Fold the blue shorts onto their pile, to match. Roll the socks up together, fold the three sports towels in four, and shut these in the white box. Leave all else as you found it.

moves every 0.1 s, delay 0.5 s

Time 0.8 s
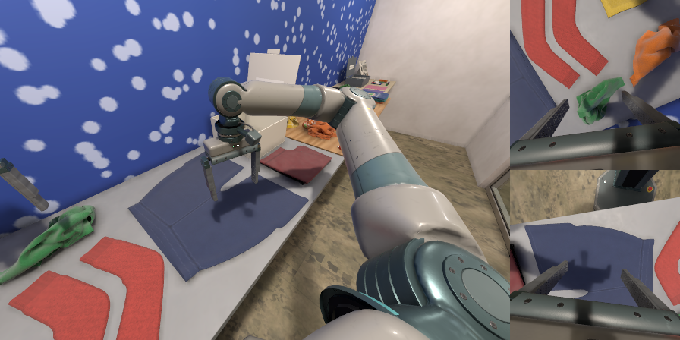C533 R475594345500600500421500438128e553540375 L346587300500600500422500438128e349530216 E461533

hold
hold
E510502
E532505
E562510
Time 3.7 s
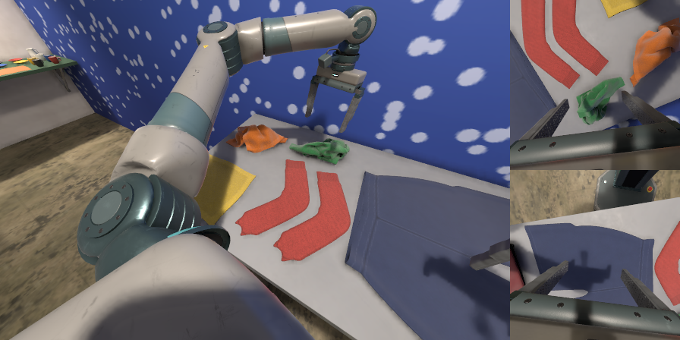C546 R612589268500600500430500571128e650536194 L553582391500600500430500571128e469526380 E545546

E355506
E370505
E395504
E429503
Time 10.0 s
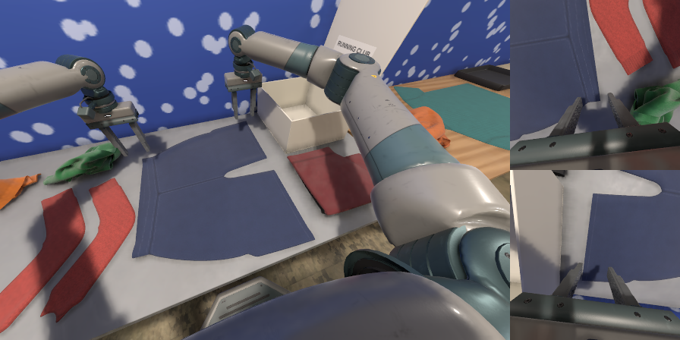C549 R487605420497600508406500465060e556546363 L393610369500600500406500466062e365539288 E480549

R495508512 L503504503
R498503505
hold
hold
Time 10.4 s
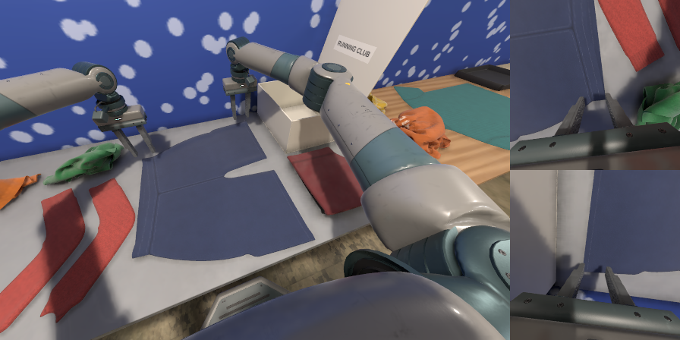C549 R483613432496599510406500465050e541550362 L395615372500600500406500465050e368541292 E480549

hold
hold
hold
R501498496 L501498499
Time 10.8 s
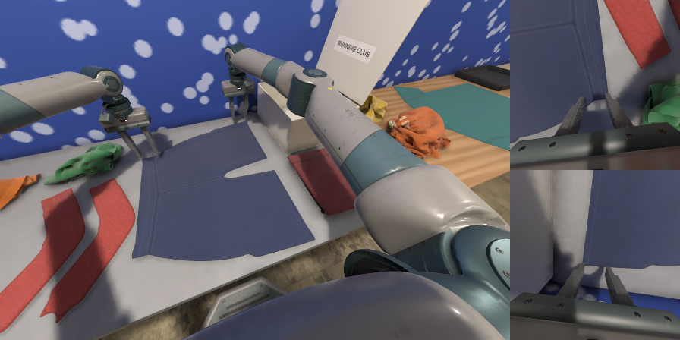C549 R481617437496599511406500465050e536552361 L396617373500600500406500466050e369542292 E480549

L501498498
hold
hold
hold
R502502497 L500503500
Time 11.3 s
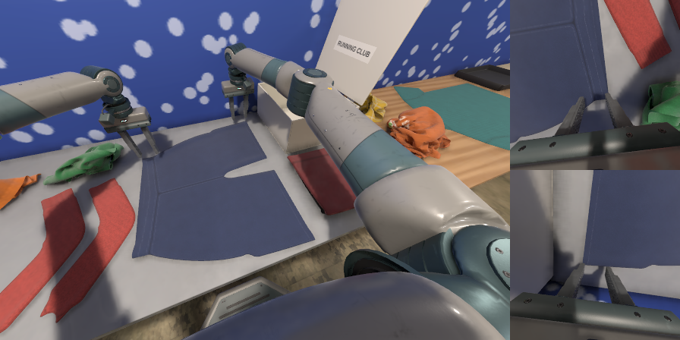C549 R481617437496599512406500465050e536552361 L396617373500600500406500466050e369542292 E480549

R502506496499500500500 L500507500
R503511495498500500500 L500511500
R503513495498500499500 L499512499
R502513495498500499500e490505498 L499513499
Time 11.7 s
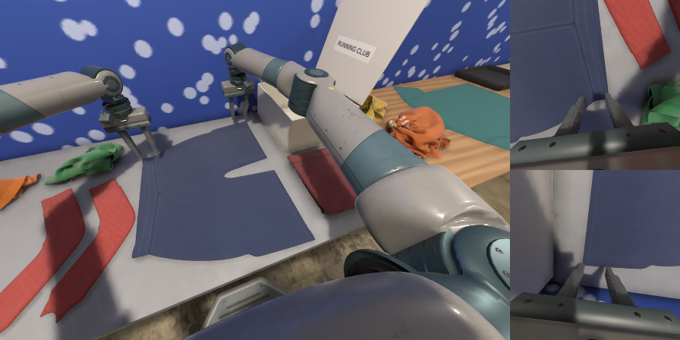C549 R481616437496599512406500465050e537552361 L396617373500600500406500466050e369542292 E480549

R502511495 L499512499e503505503
R501508497 L500510499e504505505
R501507498 L501507499
R501507498 L501506499
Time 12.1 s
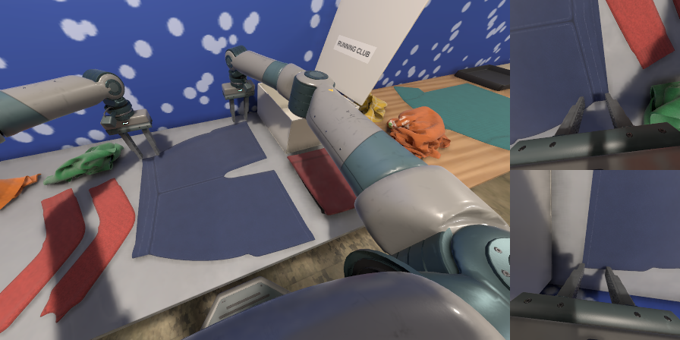C549 R482620436496599510406500465050e537554361 L396620374500600500406500466050e369544293 E480549

R501505498 L501505499
R501502498
hold
hold
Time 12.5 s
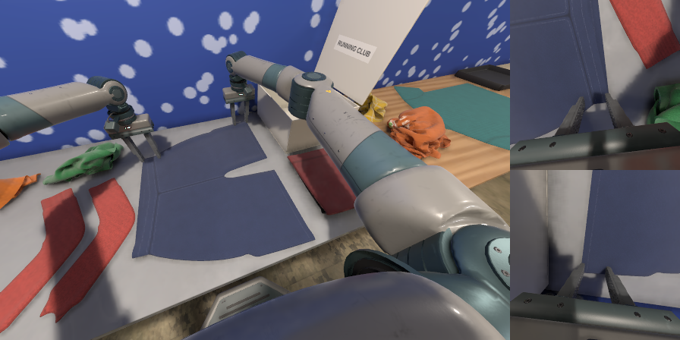C549 R482624435497600509406500465050e537554361 L396624374500600500406500466050e369546293 E480549

R500501498500500500490 L501502499500500500490
R499501498500500500490 L502502500500500500490
R498501498500500500490 L503502500500500500490
R498501498500500500490 L504502500500500500490
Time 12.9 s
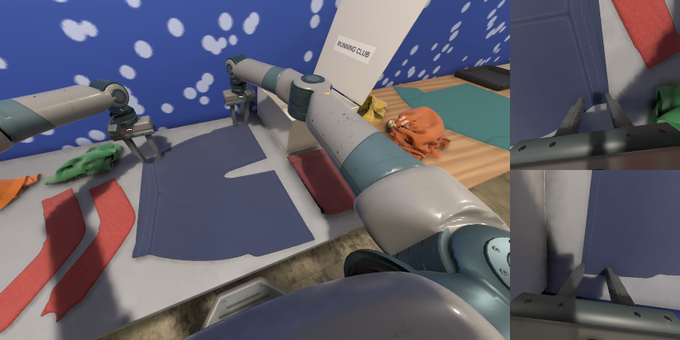C549 R482625435497600509406500465050e536555362 L396625374500600500406500466050e369546293 E480549

R498501497 L504502500
R499501497500500500490 L503502500500500500490
R498501498500500500490 L503502500500500500490
R499501498500500500494 L503502500500500500492
R498501498 L503502500
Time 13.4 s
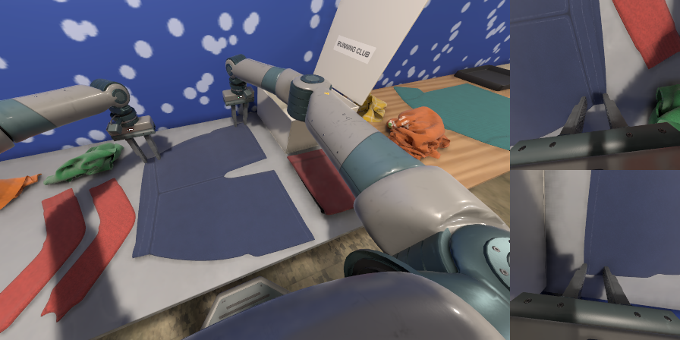C549 R481625435497600509406500465031e536555362 L396625374500600500406500465032e369546294 E480549

R499501498500500500493 L503502500500500500494
R499500498 L503501500
R499500498500500500494 L503501500500500500494
R499500498500500500494 L503501500
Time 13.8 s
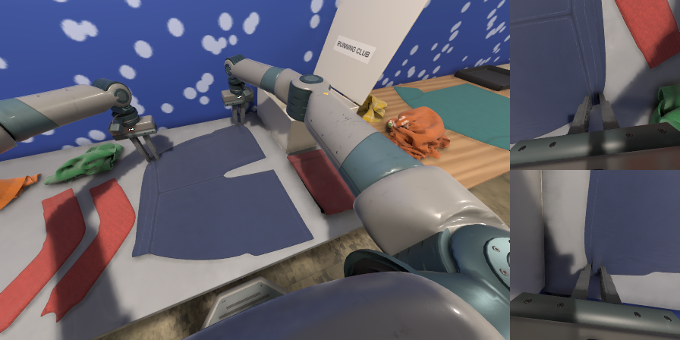C549 R480625435497600509406500465015e535555361 L397625375500600500406500466015e370546294 E480549

R499500498500500500495 L503501500
R499500498500500500495
R500500498500500500496
hold
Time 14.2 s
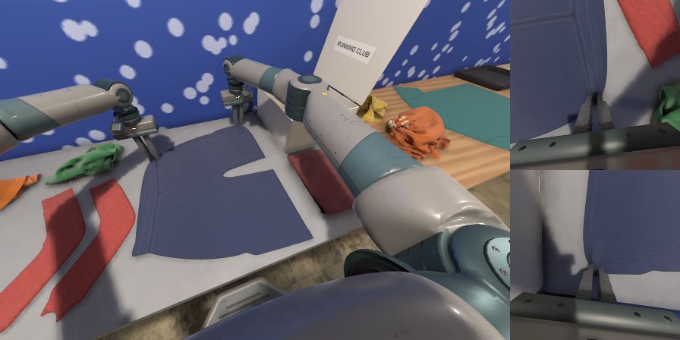C549 R479625434497600508406500465009e534555361 L398625375500600500406500465011e371546295 E480549

hold
hold
hold
hold
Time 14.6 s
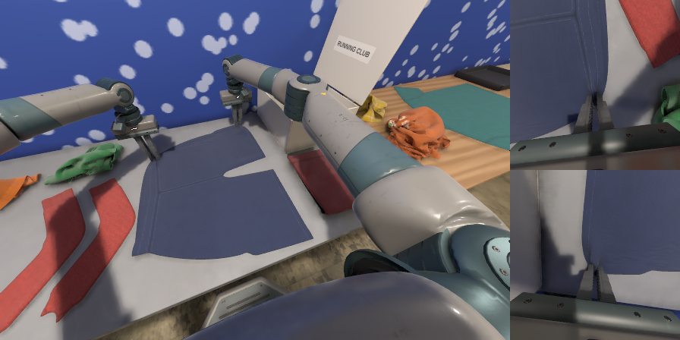C549 R479625434497600508406500465009e534555361 L399625375500600500406500465011e371546295 E480549

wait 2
R501492497 L501496499
R502482495 L502491498
R503472494501500501500 L502485497
R504465492 L502480496
R504463490501500501500 L502478495
R504462489 L502479495
R504463488501500500500 L502479494
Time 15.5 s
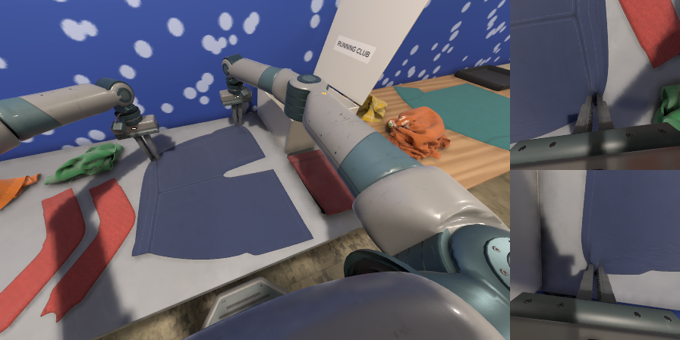C549 R479622433497600508406501465009e535554361 L399624374500600500406500466011e371546294 E480549

R506464485 L502479493501500500500
R507463482502500501500 L503479491502500501500e496487494
R509463479 L503479490502500501500
R510462476502500501500e524480499 L504479489503500501500
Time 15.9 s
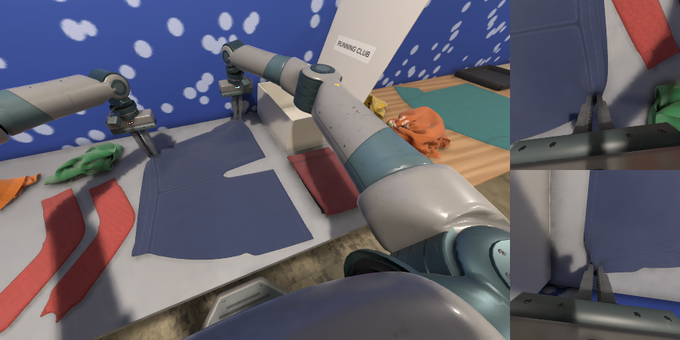C549 R480609430496599510406500465009e542548362 L400616373500600500406500465011e370542293 E480549

R510464474 L504480488503500501500
R510465473502500501500 L504480488503500501500
R510467472 L504481488503500501500
R512470470502500501500 L505482487503500501500
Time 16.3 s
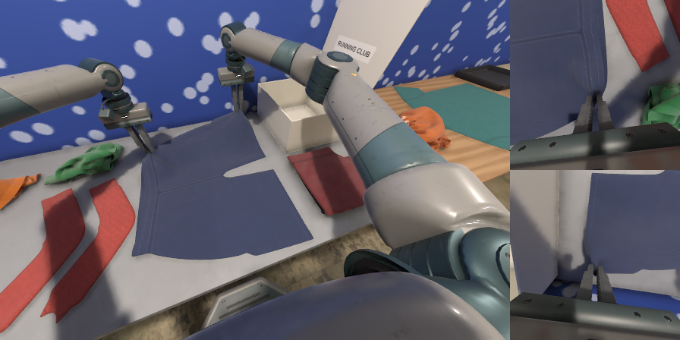C549 R482598425496599512406500465009e550542362 L401610371499600502406500465011e368538291 E480549

R512471468 L506482486503500501500
R514473464501500501500 L506483484502500501500
R514474461501500501500e525487494 L506483484502500501500
R515476461502500501500 L506484484502500501500e495489490
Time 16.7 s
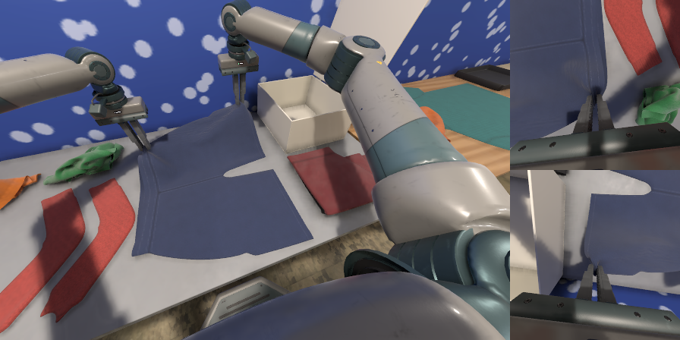C549 R486585416495599515406500465009e560535361 L402603367498600506406500465011e365534287 E480549

R514478462 L506484484503500501500
R512481466501500500500 L505487486
R510485473 L504490489502500501500
R506490483 L502494493
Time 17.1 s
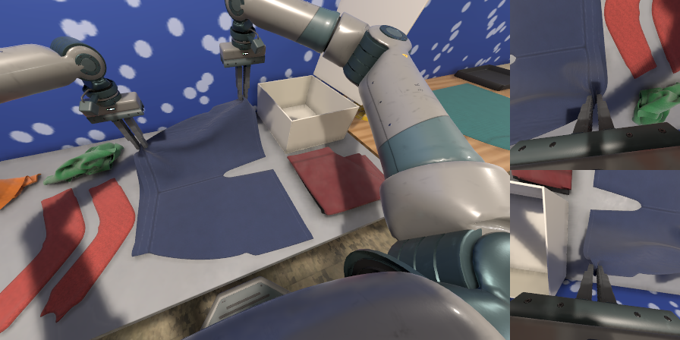C549 R490575404493598517406500465009e571530359 L404597362496599510406500466011e362530282 E480549

hold
R501498497500500500500
hold
hold
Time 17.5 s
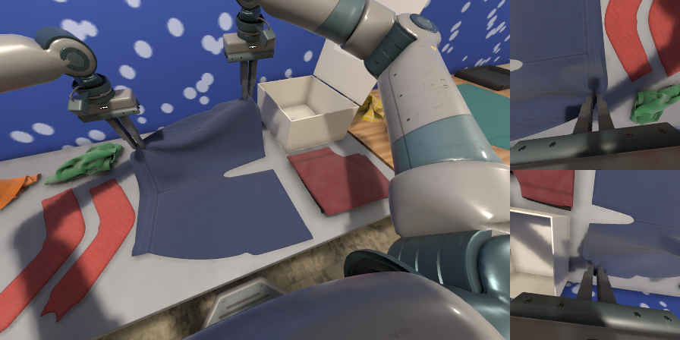C549 R494568392493598520406500465009e578526357 L405593357495599513406500465011e360527279 E480549

hold
hold
hold
hold
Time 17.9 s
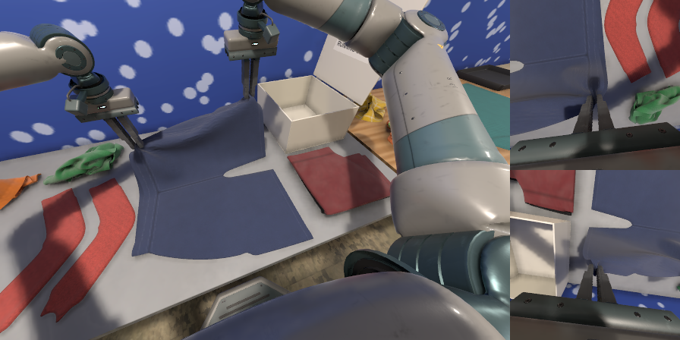C549 R495567390493598520406500465009e579526357 L406592357495599513406500465011e360526278 E480549

hold
hold
hold
hold
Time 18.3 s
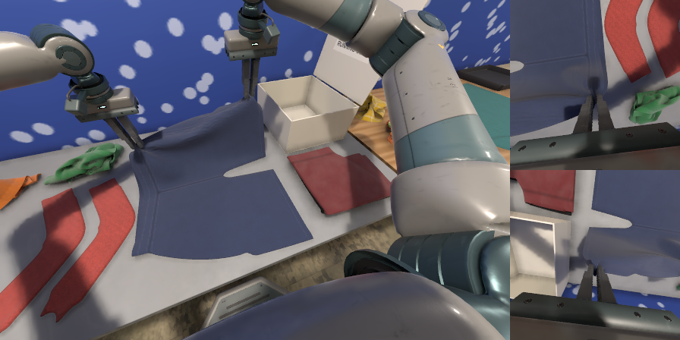C549 R495567390493598520406500465009e579526357 L406592357495599513406500465011e360526278 E480549

hold
hold
hold
hold
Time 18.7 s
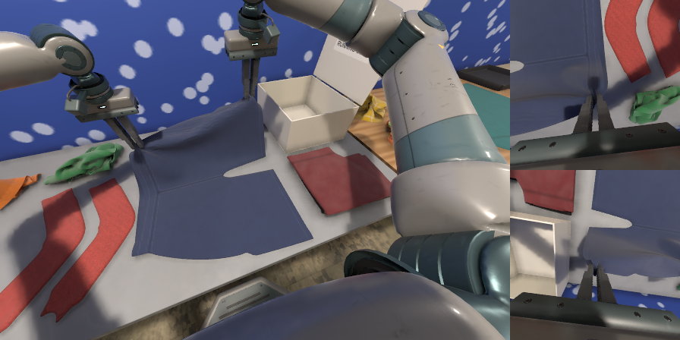C549 R495567390493598520406500465009e579526357 L406592357495599513406500465011e360526278 E480549

hold
R500499499503500501500 L499500500504500501500
R500500499507500503500 L499501502508500503500
R500500499511500504500 L499502503511500504500
R501500498513500505500 L499502503514500505500
R501500499514500505500 L498503504516500506500
R501501499515500506500 L498504504517500506500
R500501499516500506500 L498504505518500507500e492504490
R500500499517500507500 L498504505519500507500
R500499499518500507500e515507496 L499503504519500507500
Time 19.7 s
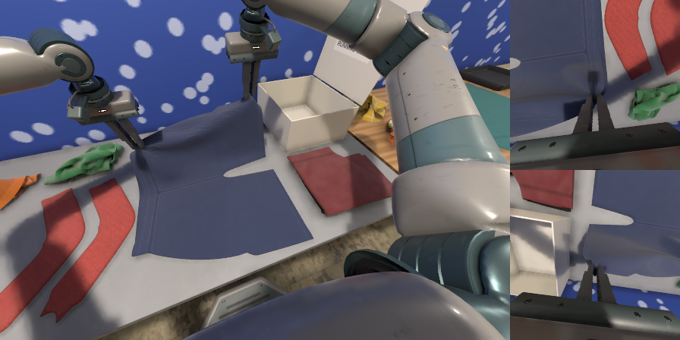C549 R495568390490595529406500465009e583527356 L405593358492597523406500465011e357527275 E480549

R501499498518500507500 L499503504519500507500
R501499498517500506500 L499502504519500507500
R501499498516500506500 L499502504518500507500
R500499498514500505500 L499501503517500506500
